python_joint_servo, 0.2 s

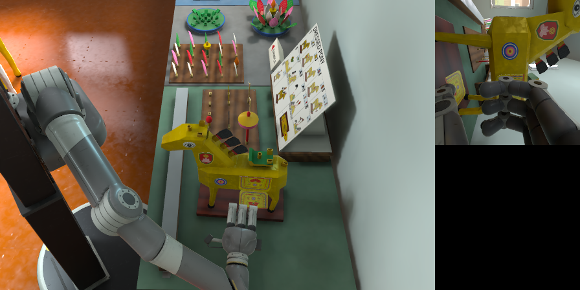R joints 94 103 48 46 -24 126 -169, 416 -431 163, 65 75 11, -2 -13 99, 63, tips 0 -113 163, 30 -26 123, 0 -26 126, -30 -25 119. Torso joints 824. Base. Camera -23 -949 1266, 35 52 -78, 82 -57 -1
arm.servo_j([1.645, 1.803, 0.844, 0.809, -0.423, 2.204, -2.946])
arm.gripper.move(0.063)
arm.move_thumb(0.000, -0.113, 0.163)
arm.move_index(0.030, -0.026, 0.123)
arm.move_middle(0.000, -0.026, 0.126)
arm.move_ring(-0.030, -0.025, 0.119)
torso.move(0.824)
base.move(0.000, 0.000, 0.000)

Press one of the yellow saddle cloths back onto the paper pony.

arm.servo_j([1.643, 1.845, 0.917, 0.766, -0.510, 2.273, -3.011])
arm.move_index(0.030, -0.025, 0.120)
arm.move_middle(0.000, -0.026, 0.122)
